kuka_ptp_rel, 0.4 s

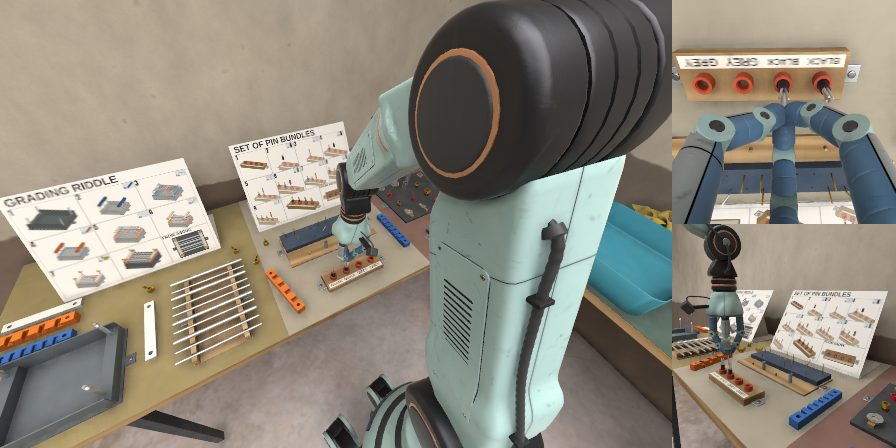R joints 20 5 123 7 42 -75, 341 -123 104, 3 2 -100, 65 76 3, 0, tips 0 -6 146, 7 4 146, -7 4 146. Torso joints 237. Base. Camera 38 160 638, 56 -44 -71, -62 -79 0

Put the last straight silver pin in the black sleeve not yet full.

PTP_REL {A1 -0.16, A2 1.43, A3 0.23, A4 0.21, A5 -1.66, A6 -0.14}
